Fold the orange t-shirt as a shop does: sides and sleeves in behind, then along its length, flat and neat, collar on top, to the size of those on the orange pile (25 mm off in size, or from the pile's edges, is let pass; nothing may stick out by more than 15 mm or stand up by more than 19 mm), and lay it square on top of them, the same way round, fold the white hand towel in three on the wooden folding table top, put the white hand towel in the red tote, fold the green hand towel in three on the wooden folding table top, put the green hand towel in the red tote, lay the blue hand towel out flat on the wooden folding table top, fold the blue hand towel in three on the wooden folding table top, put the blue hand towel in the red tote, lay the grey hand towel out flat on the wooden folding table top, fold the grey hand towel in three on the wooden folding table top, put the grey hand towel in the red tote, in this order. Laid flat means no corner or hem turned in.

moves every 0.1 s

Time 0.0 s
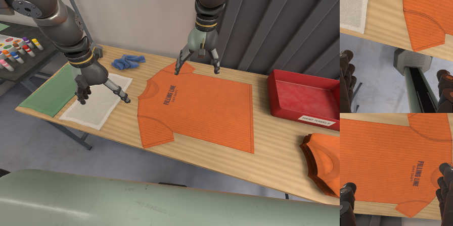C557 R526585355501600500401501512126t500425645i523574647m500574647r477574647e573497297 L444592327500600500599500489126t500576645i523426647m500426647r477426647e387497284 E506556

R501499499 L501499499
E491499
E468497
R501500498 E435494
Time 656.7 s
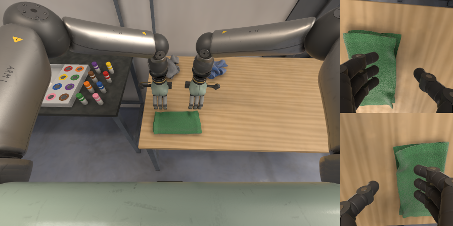C558 R532642358500600500497500400056t500463645i523535647m500536646r477536647e584536317 L489642359500600500503500600055t500537645i523464646m500464647r477465647e433537321 E500557

R500499498
R501502499 L499502499
R502507501 L498508501
R502513502 L497513502
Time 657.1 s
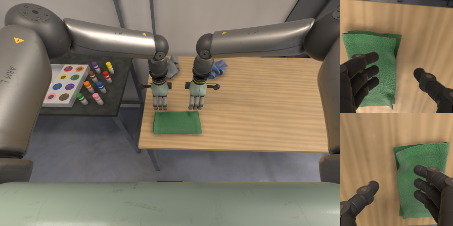C558 R532643358500600500497500400056t500463645i523535647m500536646r477536647e584537317 L489643359500600500503500600055t500537645i523464646m500464647r477465647e433538322 E500557

R502517502 L496517502
R503518503 L495519502
R503520504 L496520502
R503520504 L497519503
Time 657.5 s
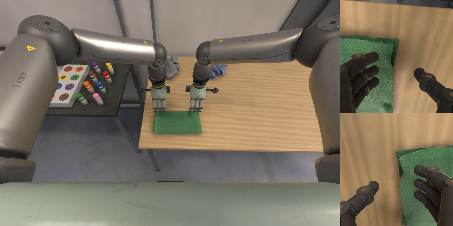C558 R533651360500600500497500400056t500463645i523535647m500536646r477536647e583542318 L487651360500600500503500600055t500537645i523464646m500464647r477465647e434544322 E500557

R503520504 L497520503
R502519505 L497520504
R501518505 L498518505
R500516506 L499515504
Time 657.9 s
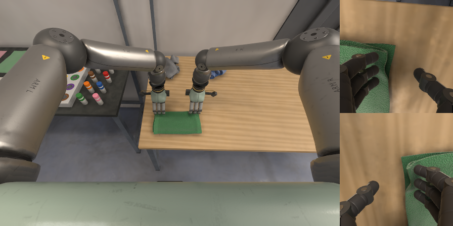C558 R534661363500600500497500400056t500463645i523535647m500536646r477536647e580548319 L486661363500600500503500600055t500537645i523464646m500464647r477465647e436550322 E500557

R500514505 L500513503
R500509503 L500510502
hold
hold
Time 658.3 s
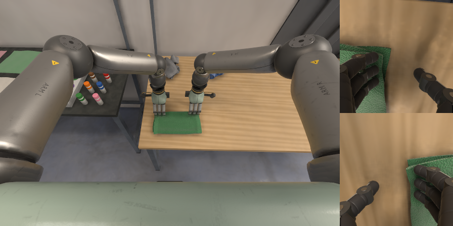C558 R535665364500600500497500400056t500463645i523536647m500536646r477536647e578552319 L486665364500600500503500600055t500537645i523464646m500464647r477464647e438553322 E500557

hold
Li500501500
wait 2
R500500500 L499500500
hold
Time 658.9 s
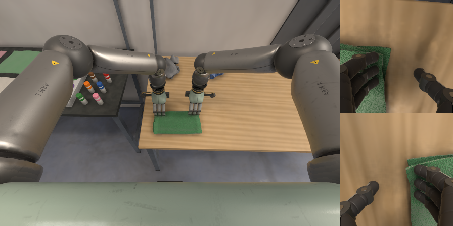C558 R535665365500600500497500400056t500463645i523536647m500536646r477536647e578552319 L486665365500600500503500600055t500537645i523464646m500464647r477464647e438553322 E500557

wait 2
Ri500500499 L500500499
R500500500
Li500501501
R500500499m500499500 L499501499m500500499r500500499
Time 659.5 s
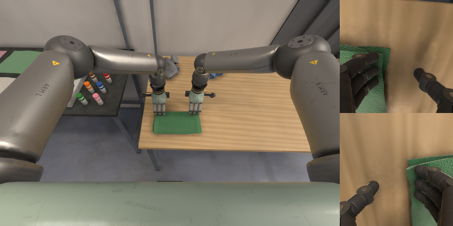C558 R535665365500600500497500400056t500463645i523536646m500536646r477536647e578552320 L486665365500600500503500600055t500537645i523464647m500464647r477464647e439553322 E500557

hold
R500501499 L500500499
hold
Ri500499501
Rm500499501 Lm500499501r500500501
Li500500499
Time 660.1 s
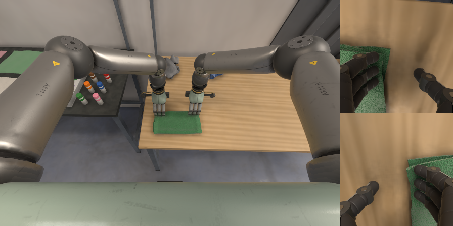C558 R535666365500600500497500400056t500463645i523536647m500536647r477536647e578552320 L486665365500600500503500600055t500537645i523464647m500464646r477464647e439553322 E500557

Lr500501501
Rm500499500
hold
R499497498 L499498498
R499491497501500499500 L500492497
R498486494 L500487494
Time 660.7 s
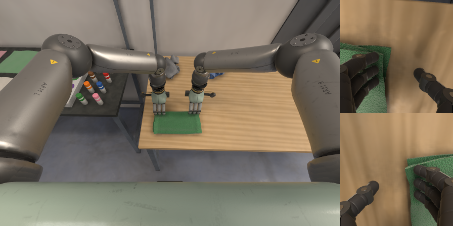C558 R534664364500600500497500400055t500463645i523535647m500535647r477536647e578551319 L486664364500600500503500600056t500537645i523464646m500464647r477465647e438552322 E500557

R497484491 L501485491
R497484487i500501500m500500499 L501484487m500501500
R496484484 L503484484
R495484482m500501500 L503484482
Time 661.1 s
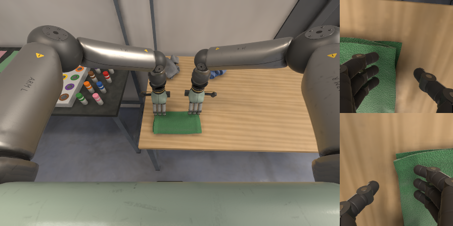C558 R533657359500600501497501400055t500463645i523536647m500535646r477536647e582547319 L487657358500600500503500600055t500537645i523464646m500464647r477465647e434548322 E500557

R495485481 L503485481
R495486481 L503486481
R495487481 L502487483
R495488483 L503488484
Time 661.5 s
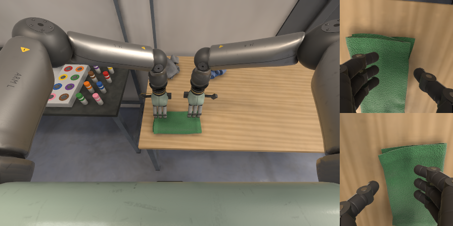C558 R531652352500600501497501400056t500463645i523536647m500536647r477536647e585543317 L488652352500600501503499600055t500537645i523464646m500464647r477465647e431544322 E500557

R496490486 L503489486
R498492490 L501492490
R499496495 L500496495
L500499498
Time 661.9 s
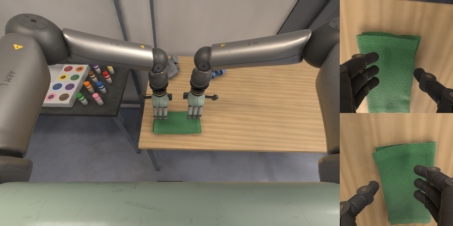C558 R530649348500600501497501400056t500463645i523536647m500536647r477536647e587541317 L489649348500600500503500600055t500537645i523464646m500464647r477465647e429542322 E500557

hold
hold
R499502498 L500502498
R499506497 L500506497
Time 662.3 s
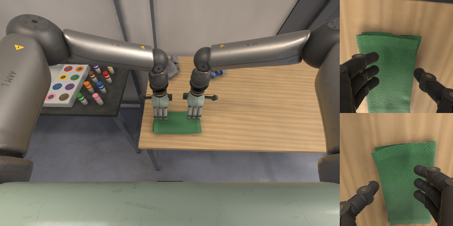C558 R530650348500600501497501400056t500463645i523536647m500536647r477536647e586541317 L489650348500600500503500600055t500537645i523464646m500464647r477465647e429542321 E500557

R499510496 L500510497
R499513496499501500500 L500513497500501500500
R499514496 L500514496
R499514496500500500500 L499514496500500500500
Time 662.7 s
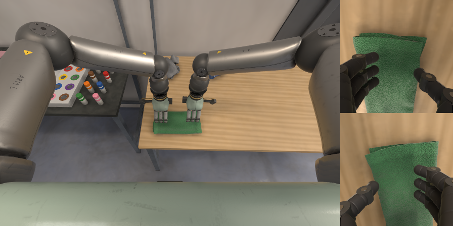C558 R529656346500600500496500400056t500463645i523536647m500536647r477536647e585545317 L489656346500600500504500600055t500537645i523464646m500464647r477465647e430546322 E500557

R499514495e495506502 L500514496
R499513495e496506502 L500514496
R499513496 L500514497
R499514498 L500513497e506507501
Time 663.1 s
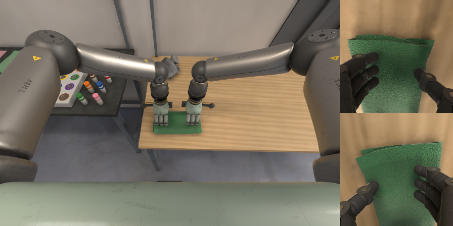C558 R529662345500600500497500400056t500463645i523536647m500536647r477536647e584548318 L490662346500600500503500600055t500537645i523464646m500464647r477465647e431550322 E500557

R500511499 L500511498
R500508499 L500508499
R500504498
hold
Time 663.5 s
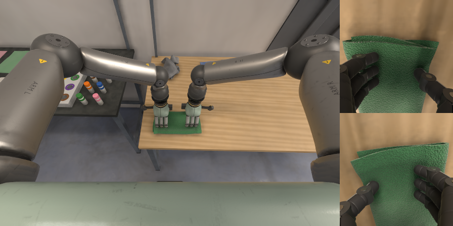C558 R529665345500600500497500400056t500463645i523536647m500536647r477536647e583551318 L490665345500600500504500600055t500537645i523464646m500464647r477465647e432552322 E500557

hold
R500500499 L499501499
R500501499
R500502499 L500502499
R500502499 L500502499
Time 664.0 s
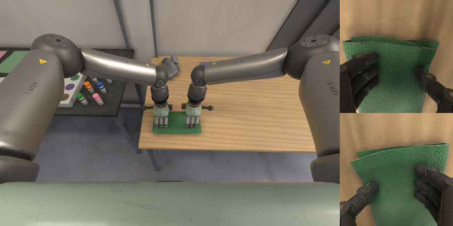C558 R529666345500600500497500400056t500463645i523536647m500536647r477536647e583551318 L490666346500600500504500600055t500537645i523464646m500464647r477465647e432552322 E500557

R500502499 Lr500499500
R500502499 L499502499i500500501
R500502499 Lr500499499
hold
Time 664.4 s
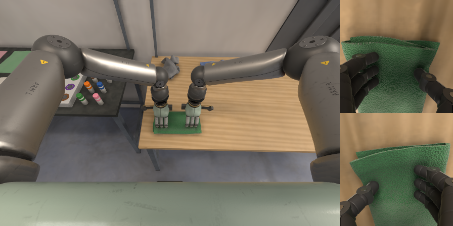C558 R529666345500600500497500400056t500463645i523536647m500536647r477536646e583552319 L490666346500600500504500600055t500537645i523464647m500464647r477464647e433553322 E500557

R500502499i500500499 L500502499
Lt500501500m500499500
R500502499t500500499
R500503499 L499503499r500500501
Rm500499499
Ri500500501
Rm500499500
hold
Rt500500501 Li500500499
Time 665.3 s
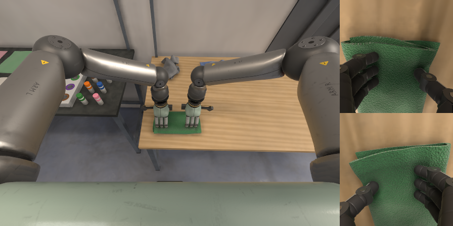C558 R529667346500600500497500400056t500462644i523536646m500536646r477536646e583552319 L490666346500600500504500600056t500537645i523464646m500464646r477464647e433553322 E500557

Lm500500499
Lm500501500
Rt500503500i500497500m500497500r500497500 Lt500497500i500504500m500503500r500503500
Rt500505500i500495500m500495500r500495500 Lt500495500m500505501r500505500
hold
Rt500505500i500495500m500495500r500495500 Lt500495500i500504501m500505500r500505500
Rt500505500i500495500m500495500r500495500 Lt500495500i500504501m500505500r500505500
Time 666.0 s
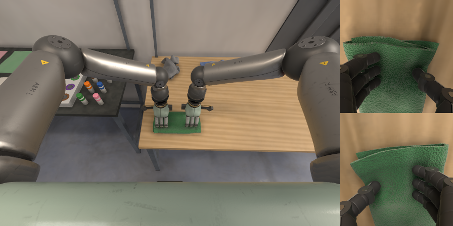C558 R529667346500600500497500400050t500466645i523533646m500533646r477532646e583552319 L490666346500600500504500600049t500534645i523467646m500467647r477468647e433553323 E500557

Rt500505500i500495500r500495500 L500503499t500495500i500504500m500505500r500505500
Rt500505500i500495500m500495500r500495500 Lt500495500i500505500m500505500r500505500
R500503499t500505500i500495500m500495500r500495500 Lt500495500i500505500m500505500r500505500
Rt500505500i500495500r500495500 Lt500495500i500505500m500505500r500505500
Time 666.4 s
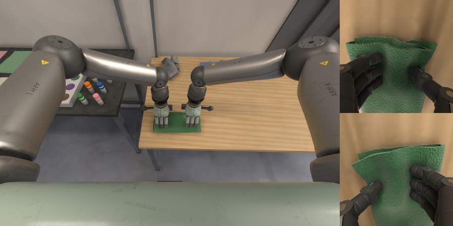C558 R529667346500600500497500400043t500469645i523529646m500529646r477528646e583552319 L490666346500600500504500600042t500531645i523470646m500471647r477471647e433553323 E500557

Rt500505500i500495500m500495500r500495500 Lt500495500i500505500m500505500r500505500
Rt500505500i500495500r500495500 L499502499t500495500i500505500m500505500r500505500
Rt500505500m500496500r500495500 Lt500495500i500505500m500505500r500505500
R500502499t500505500i500496500m500496500r500495500 L499503500t500495500i500505500m500505500r500505500
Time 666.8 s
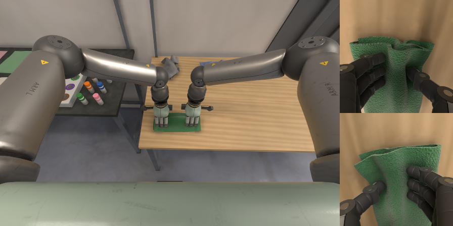C558 R529667346500600500497500400034t500473645i523524646m500525646r477524646e583552319 L490666346500600500504500600033t500527645i523475646m500476647r477476647e433553323 E500557

Rt500505500i500496500m500496500r500495500 Lt500495500i500505500m500505500r500505500
Rt500506500i500496500m500496500r500495500 Lt500495500i500505500m500505500r500505500
R500503499t500506500i500496500m500496500r500495500 Lt500494500i500505500m500505500r500505500
Rt500506499i500496500m500496500r500495500 Lt500494500i500505500m500506500r500505500
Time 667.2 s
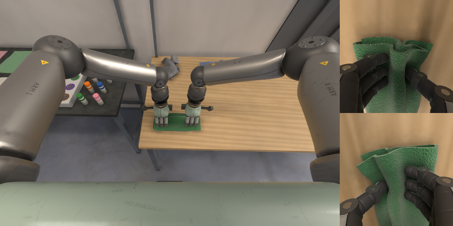C558 R529667346500600500497500400025t500478645i523521646m500520646r477519647e583552319 L490666346500600500504500600025t500523645i523480647m500480647r477481647e433553323 E500557

Rt500506499i500496500m500496500r500495500 Lt500494500i500505500m500506500r500505500
Rt500501499i500496500m500496500r500495499 Lt500499500i500505500m500506500r500506500
Ri500495500m500495500r500494500 Lt500499499i500505500m500507499r500506500
Rm500495500 Li500506500m500508499r500506500
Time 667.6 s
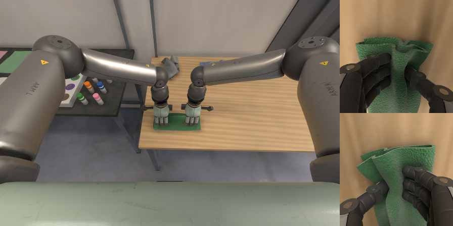C558 R529667345500600500497500400022t500478645i523517647m500517647r477515647e583552319 L490666346500600500504500600020t500522646i523484647m500484648r477485647e433553323 E500557

Ri500495500m500495500r500494500 L499503499i500506499m500508499r500507499
Rt500501500i500495500m500494500r500493499 Li500506499r500507499
Rt500501500i500494500m500494500r500493499 Lt500498499i500506499m500502499r500507499
Ri500494499m500493499r500493499 Li500506500r500507500
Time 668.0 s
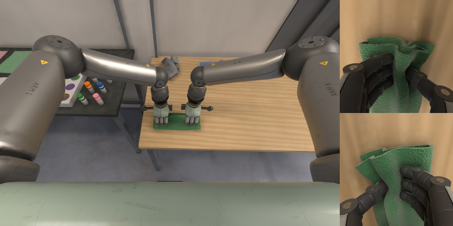C558 R529667345500600500497500400020t500477645i523514647m500514648r477511647e583552319 L490666346500600500504500600019t500523645i523487647m500486648r477490648e433553323 E500557

Rt500501500i500493499m500492499r500493499 Li500506500r500507499
R501502501m500492499r500493499 Lt500498499i500507499r500505498
Ri500494500m500497499r500493499 Lt500495499i500504498m500503499r500505498
Ri500494500r500493499 Lt500489497i500506497m500506498r500507497
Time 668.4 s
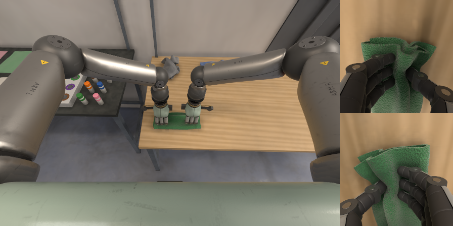C558 R529666346500600500497500400019t500476646i523510648m500512648r477508648e583552319 L490666346500600500504500600018t500523645i523489647m500487647r477492647e433553323 E500557

R501503500i500493500r500492499 L499502500t500484494i500508496m500509497r500510496
Ri500492499r500497499 L499502500t500484494
Rt500506499i500495498m500496499r500495498 L499503500i500508497m500508497
Rt500512496i500493496m500493497r500492496
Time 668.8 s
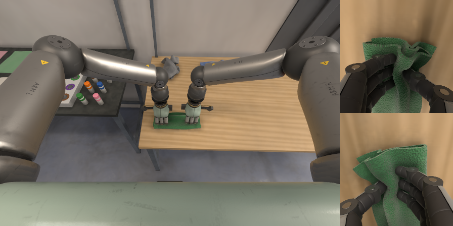C558 R529666345500600500497500400017t500476646i523507648m500510647r477506648e583552319 L490666346500600500504500600012t500519644i523491646m500489646r477494647e433553323 E500557

Rt500517494i500491495m500490496r500489495
R501502500t500516494r500489495
R501502500 L499503500
hold
R501503500
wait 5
R501503500
hold
hold
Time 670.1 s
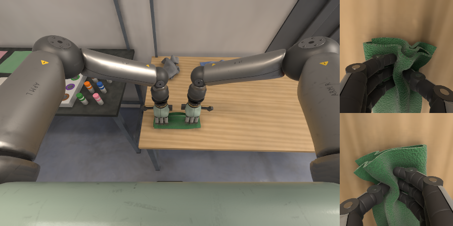C558 R529667346500600500497500400010t500481644i523504646m500509646r477504647e583552319 L490667346500600500504500600012t500519644i523491646m500489646r477494647e433553323 E500557

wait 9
L499503500
hold
hold
hold
hold
hold
hold
hold
hold
R501500500 L499500500
R501498500 L499498500
R501494500 L499494500
R501490500 L499490500
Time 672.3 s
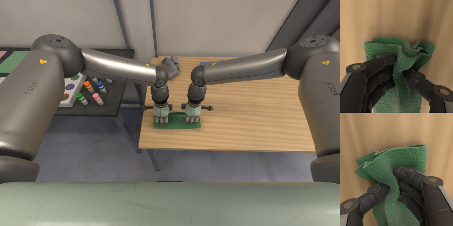C558 R529665345500600500497500400010t500481644i523504646m500508646r477504647e583551318 L490665346500600500504500600012t500519644i523492646m500489646r477494647e432552322 E500557

R500487499 L499488499
R500487498 L499488499
R500487499 L500487499
R500488500 L500488499
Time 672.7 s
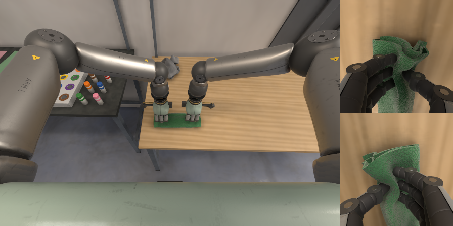C558 R529660345500600500497500400010t500481644i523504646m500508646r477503647e585548318 L490660346500600500504500600012t500519644i523492646m500489646r477494647e431549322 E500557

R500488500 L499488500
R500488499 L499488500
R500488499 L500488499500499500500
R500488499 L500488499
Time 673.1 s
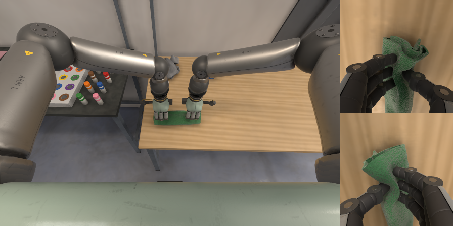C558 R529656345500600500497500400010t500481644i523504646m500508646r477503647e585545317 L490656346500600500504500600012t500519644i523492646m500489646r477494647e430546322 E500557

R500490499 L499490499
R500493499 L499493499
R500496499
hold
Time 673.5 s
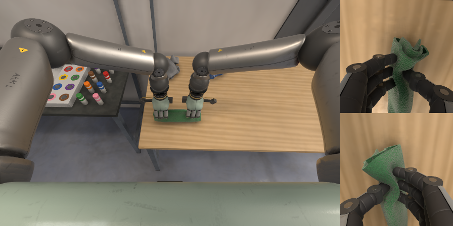C558 R529652345500600500497500400010t500481644i523504646m500508646r477503647e586543317 L490652346500600500503500600012t500519644i523492646m500489646r477495647e430544322 E500557

hold
L499499499
hold
hold
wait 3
